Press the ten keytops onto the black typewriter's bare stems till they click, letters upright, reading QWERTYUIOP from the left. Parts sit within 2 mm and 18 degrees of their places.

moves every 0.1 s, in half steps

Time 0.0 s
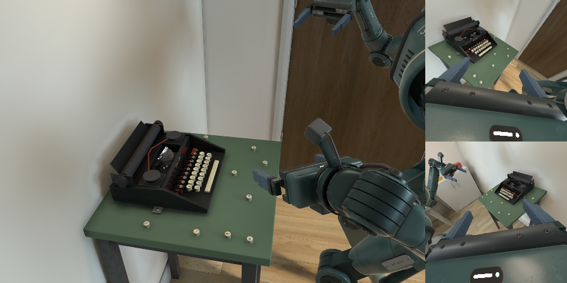C536 R565579494435536434430504571110e645617546 L525597368472545585595500531110e601618322

hold
B504502505
B514506519
B526511537
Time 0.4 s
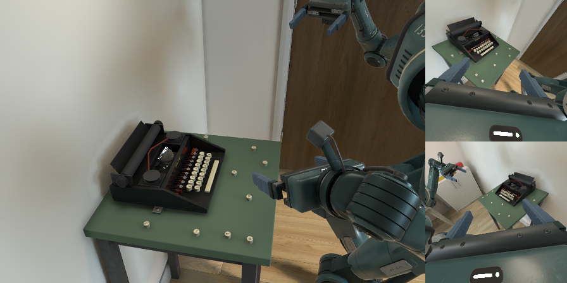C536 R559579492437536431427504568110e639617546 L524597365469545584594500535110e601618321

B536516552
B542520561
B544521563
B541519559
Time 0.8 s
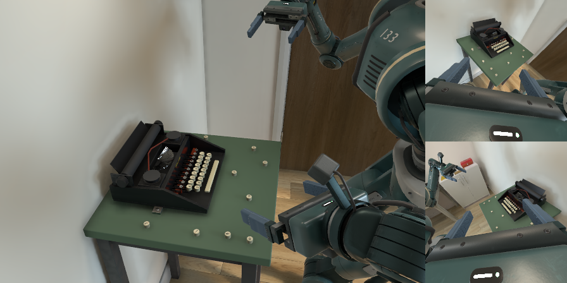C536 R528579477451536421416504554110e600617545 L516598346454545577586500551110e601618317

B534515548
B523510533
B510504514
hold
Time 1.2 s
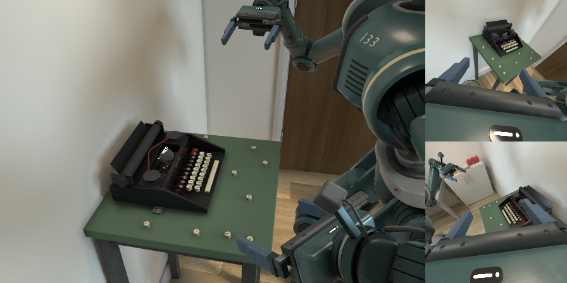C536 R514579469458536417412504547110e576617542 L514598337448545573581500558110e600618315

hold
hold
hold
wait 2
R500502500 L500502500
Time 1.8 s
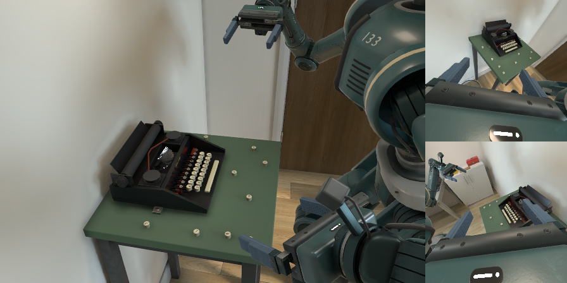C536 R516579469457536417412504547110e577617542 L515597337448545573582500558110e601618315

R500512500e500512500 L500512500e500512500
R500526500e500526500 L500526500e500526500
R500538500e500538500 L500538500e500538500
R500548500e506546499 L500548500e502544504
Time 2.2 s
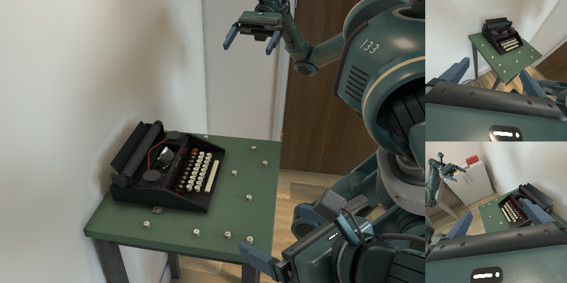C536 R516583469457536417412504547110e577622542 L515601337448545573582500558110e601623315

R500552500e508548499 L500552500e503546505
R500544500e503542500 L500544500e502542501
R500540500e499540502 L500540500e500540500
R500538500e497540500 L500538500e498540499
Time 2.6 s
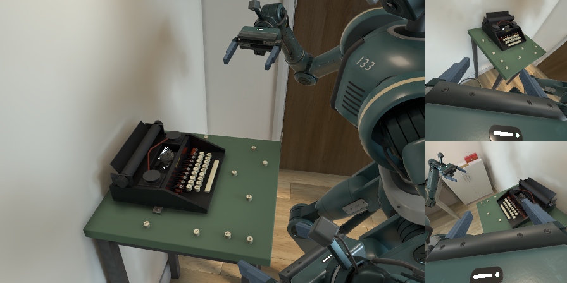C536 R516594469457536417412504547110e578632542 L515613337448545573582500558110e601633316

R500538500e497540500 L500538500e498540499
R500540500e500540500 L500540500e500540500
R500542500e502540501 L500542500e500540500
R500542500e500540500 L500542500e500540500
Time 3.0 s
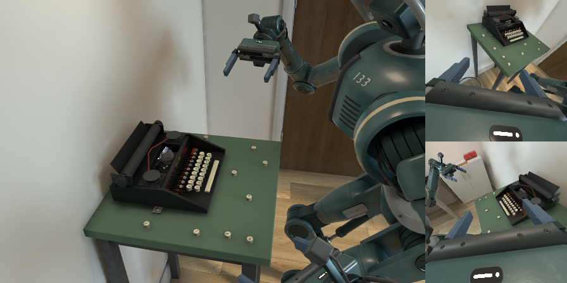C536 R516603469457536417412504547110e578641542 L515622337448545573582500558110e601642316

R500540500e498540499 L500540500e500540500
R500534500e496538499 L500534500e498538499
R500524500e490530503 L500524500e495532493
Re492516501 Le497518495
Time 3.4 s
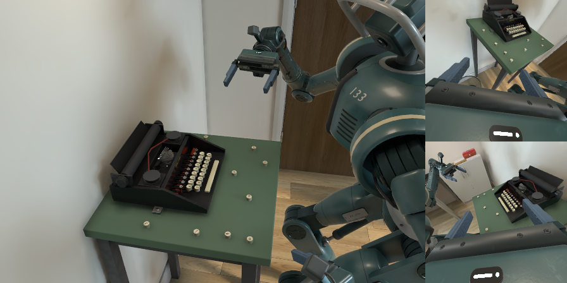C536 R516611469457536417412504547110e577649542 L515629337448545573582500558110e601650316

R500502500 L500502500
hold
hold
hold
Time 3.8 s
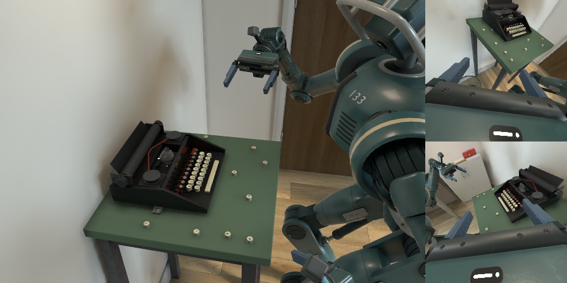C536 R516611469457536417412504547110e576649542 L515630337448545573582500558110e600650315

hold
Le488514506
Le473528512
Le466532517
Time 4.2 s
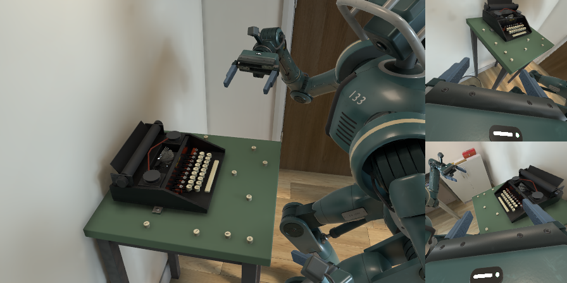C536 R516611469457536417412504547110e576650542 L515630337448545573582500558110e598653317

Le462530519
hold
hold
hold
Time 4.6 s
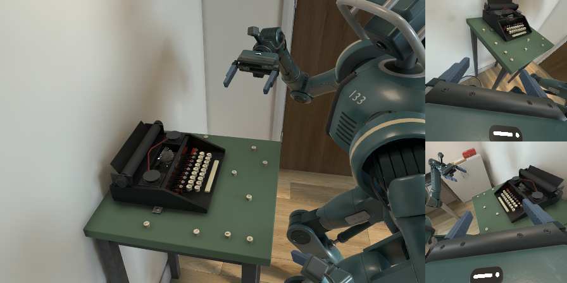C536 R516611469457536417412504547110e576649542 L515630337448545573582500558110e593657319

R493524528505506497460 L488508528497500498460
R485548557510512490460 L476514555492498494460
R479564578513516487460 L470516573489498491460
R477568584516518487461 L467520581489498491464
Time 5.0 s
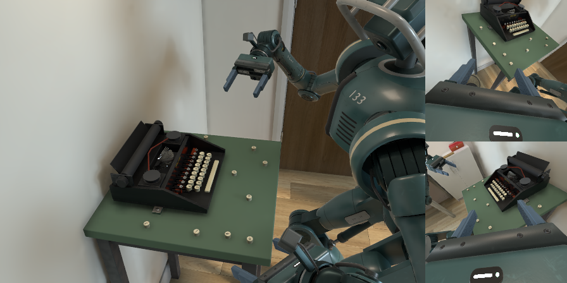C536 R512621482453546424417506556085e584649545 L510633350450552570581499558082e592657318

R477572587517520488500 L464522584489498491500
R479572588517522488500 L464520584489498491500
R479572588516522490500e543498511 L464520584488496493500
R478570589516520490500e535498507 L464522584488496493500
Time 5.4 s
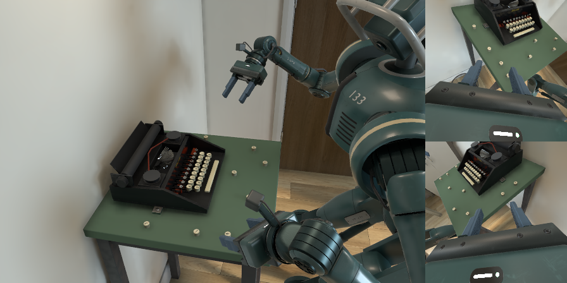C536 R508637501447558439427505568059e595648549 L502638368452561563580500560060e585652313

R478570589514522488500e529494508 L464520584489498491500
R478568585514522488500e525494507 L465518582489498491500e420434462
R482560575515520491500 L470516573491498493500
R486550563513516493500 L476514560492498494500
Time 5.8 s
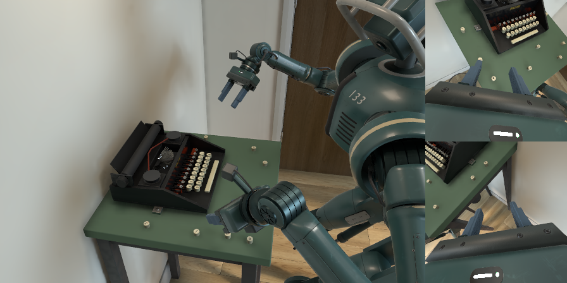C536 R504651518443568453439503579059e600647550 L496642385456569558579500561060e569638305

R489544555511514493500 L476512553494498495500e433398475
R488538547507512495500 L478510544494498495500e438412484
R490530538505510497500 L482508532494498498500e449464503
R492524529507508498500 L486506527497498498500e458516518
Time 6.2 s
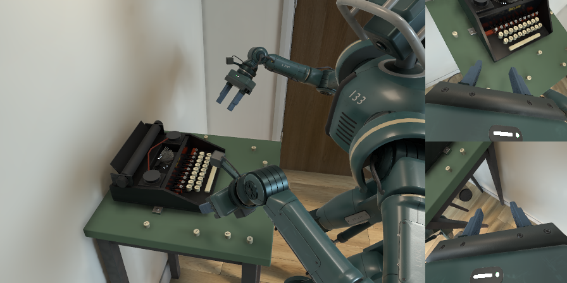C536 R502658527443572461445501583059e602647550 L492644393457572554579500562060e556623303

R496512518 L494504518e474522517
Le491504505
L500500500
R500500500
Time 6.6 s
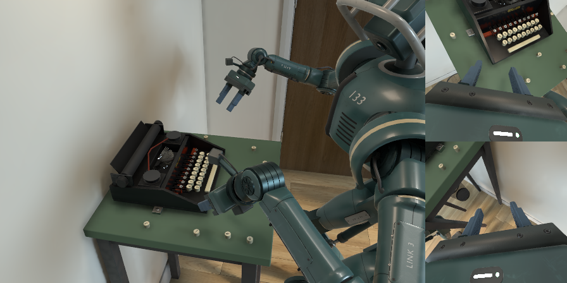C536 R501660529442573463446500584059e602647550 L491644395458573554578500562060e553625305

hold
R500500500
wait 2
R500496500 L500496500
R500484500e498484499 L500484500e500484500
R500468500e498468499 L500468500e500466500
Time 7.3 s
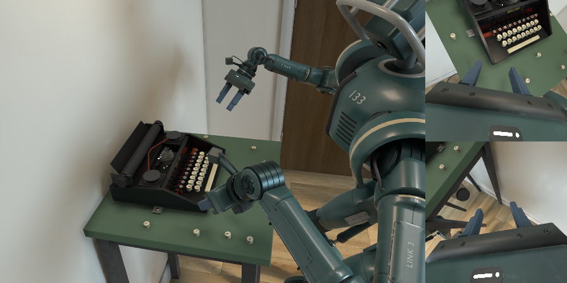C536 R501659529442573463446500584059e602646550 L491644395458573554578500562060e552624305

R500454500e497458500 L500454500e497458500
R500452500e496458502 L500452500e496462502
R500458500e499460502 L500458500e499462502
R500462500e500460500 L500462500e499462502
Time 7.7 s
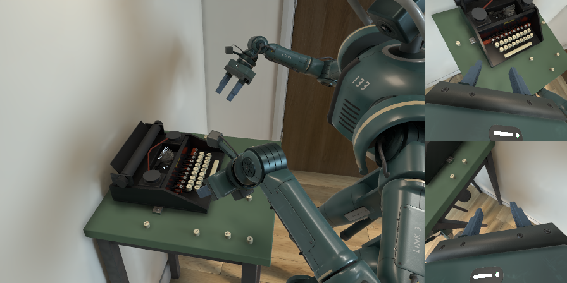C536 R501649530442573463446500584059e602637551 L491634395458573554578500562060e552615305

R500464500e500460500 L500464500e500462500
R500462500e500462500 L500464500e500462500
R500466500e501464498 L500466500e500462500
R500474500e502466497 L500474500e503462500
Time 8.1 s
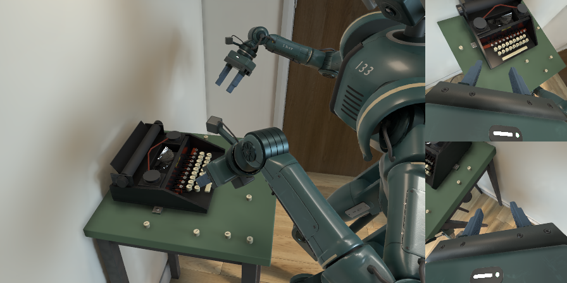C536 R501641529442573463446500584059e602628551 L492626395458573553578500562060e552607305

Re502482497 L500488500e503478500
hold
R500500500
hold
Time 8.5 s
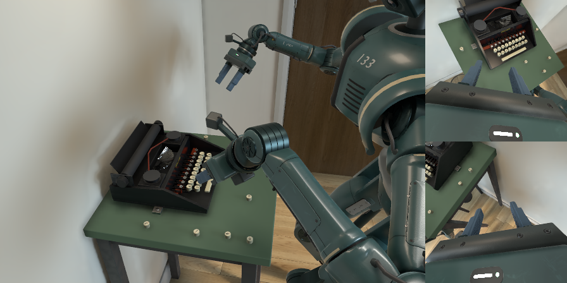C536 R501639529442573463446500584059e602626550 L491623395458573554578500562060e553604305

hold
hold
B499505500
B499513500
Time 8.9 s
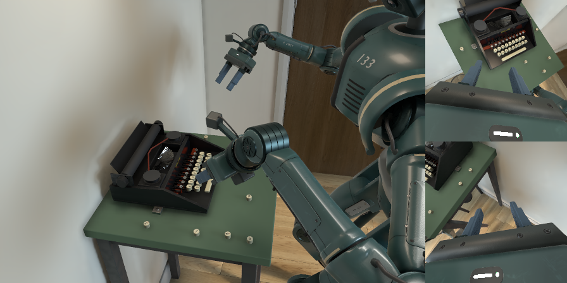C536 R501639529442573463446500584059e602626550 L491623395458573553578500562060e553604304

B498521500
B498526500
B498529500
B498530500
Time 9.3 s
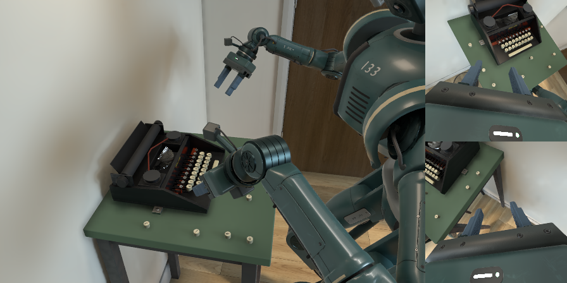C536 R500638518442573463446500584059e601626539 L490623384458573554578500562060e551604293

B498527500
B499522500
B499514500
B500506500
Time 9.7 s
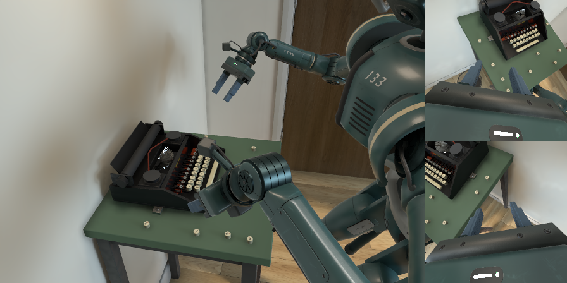C536 R498638508442573463446500584059e599626529 L488623374458573554578499562060e550604284

hold
hold
hold
hold
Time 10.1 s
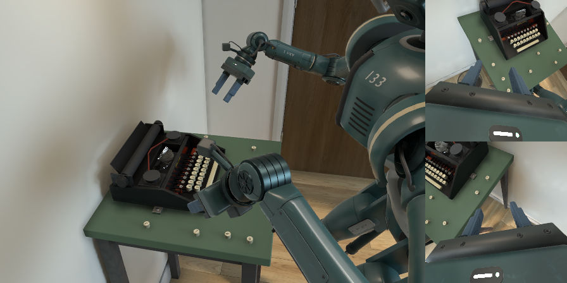C536 R498639508442573463446500584059e599626529 L488623374458573554578500562060e550604284

hold
L473516512500500500467
L444534525500502500500
L426546536502504501500
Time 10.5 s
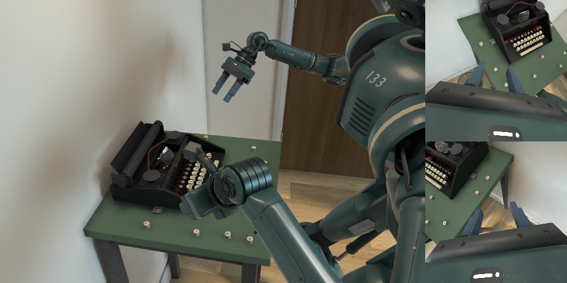C536 R498638508442573463446500584059e599626529 L482627377458573554578499562046e545611288

L420552539
L418554539502502501500
L416554538499504502500
L417554537500504503500
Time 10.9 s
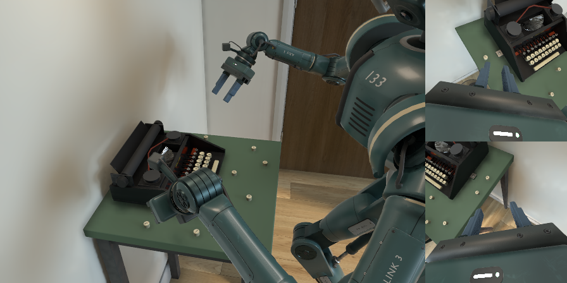C536 R498638508442573463446500584059e599626529 L463640386459573556581500559027e534623302

L421556535
L439550526
L461540517502502501500
L481522508
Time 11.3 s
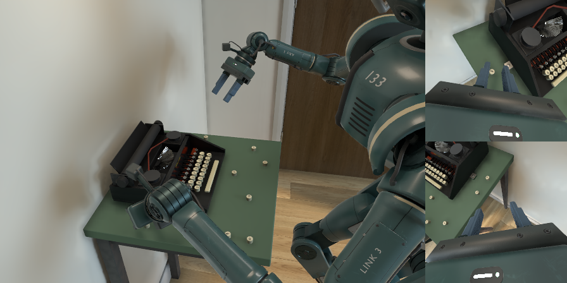C536 R498638508442573463446500584059e599626529 L451650392460572557581500558027e528628312

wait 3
L498500499
hold
L500500500
hold
L500502500
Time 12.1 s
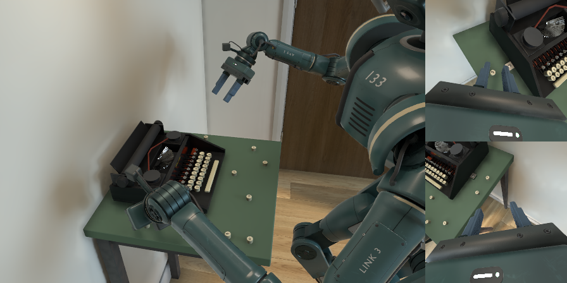C536 R498638508442573463446500584059e599626529 L451650392459571557581500558027e528628313

L498516499
L497532500
L497536500498502499500
L498530499
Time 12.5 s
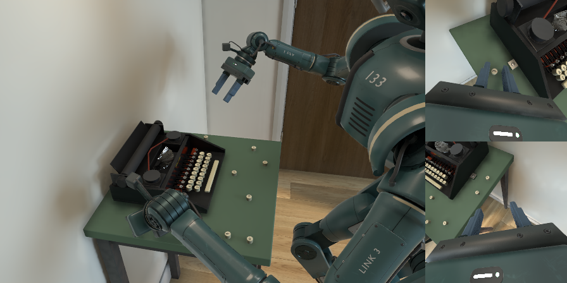C536 R498638508442573463446500584059e599626529 L450655392460572557582500558027e529630314

L498520499
L500512500
L500506500
hold
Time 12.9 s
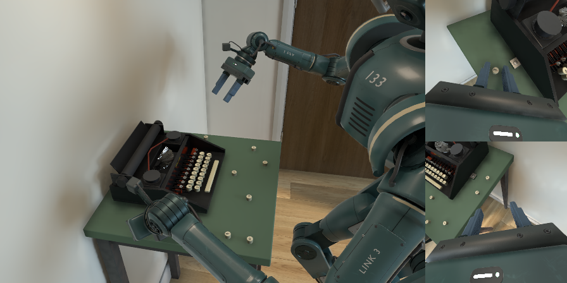C536 R498638508442573463446500584059e599626529 L450659392460572557582500558027e530630314

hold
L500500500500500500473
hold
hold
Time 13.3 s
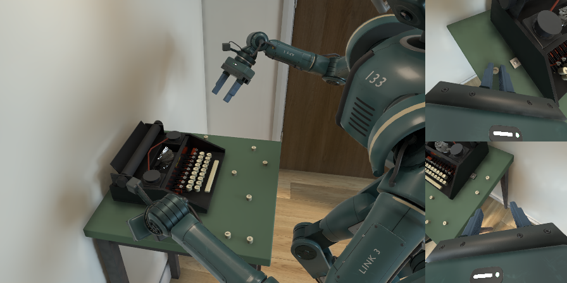C536 R498638508442573463446500584059e599626529 L450659392460572557582500558013e530630314

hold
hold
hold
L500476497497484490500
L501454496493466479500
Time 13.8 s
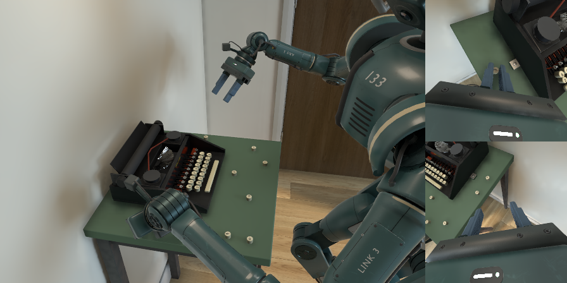C536 R498638508442573463446500584059e599626529 L450655391459575553577497564013e529630314

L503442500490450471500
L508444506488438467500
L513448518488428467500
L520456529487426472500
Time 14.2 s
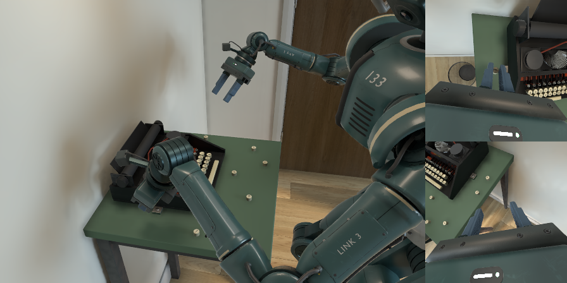C536 R498638508442573463446500584059e599626529 L452645393459586530543490589013e519625324

L527466537485424478500e445464579
L530476542484422482500e443442572
L531482545484422488500e446430572
L532488546485422493500e455430576
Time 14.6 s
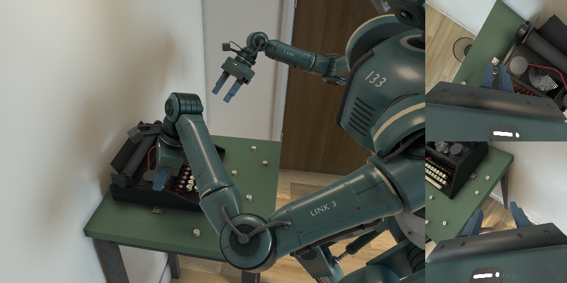C536 R498639508442573463446500584059e599626529 L459639403465593493479500598013e507615341

L534490547483422502500e464430587
L535494549481422505500e475432595
L534498550480424509500e485426603
L533504549480426515500e495420606
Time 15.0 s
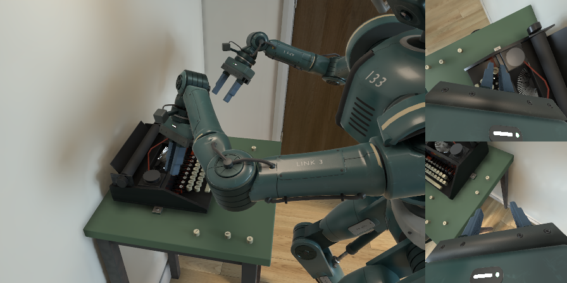C536 R498638508442573463446500584059e599626529 L466638414474588460429510570013e502599361

L532510546477428523500e512430614
L530520539476430524500e528452622
L520526526479444524500e535482597
L511526512484460520500e531502570
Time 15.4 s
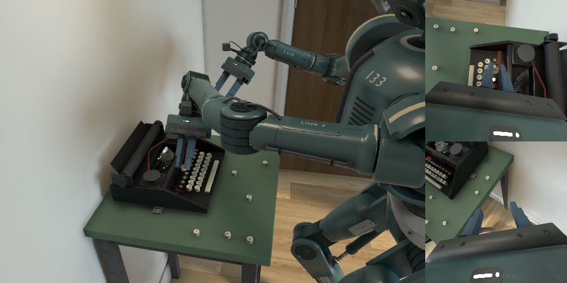C536 R498639509442573463446500584059e599626529 L472642421483577438406505532013e507588385

L506520502490476513500e520506542
L503512500497486508500e510500523
Le502500507
L498502499
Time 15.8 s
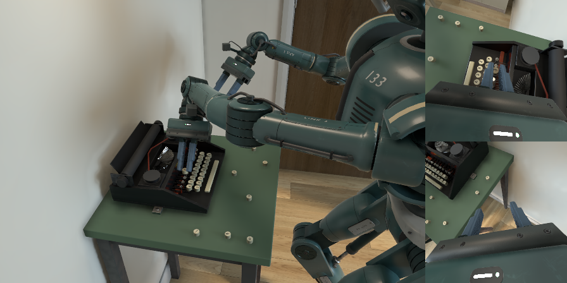C536 R498638508442573463446500584059e599626529 L473645421486573433402500520013e510589391

hold
hold
hold
L498508499
L496518499
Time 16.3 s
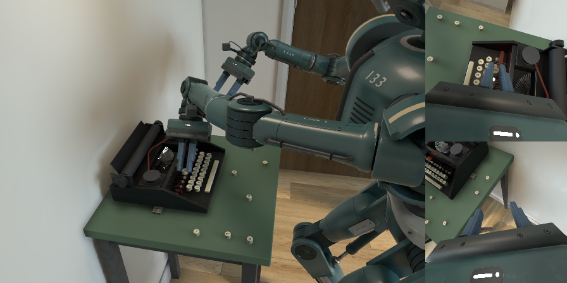C536 R498638508442573463446500584059e599626529 L472645421486573433402500520013e510589391

L497518500
L500512500
L500512500
L501514498
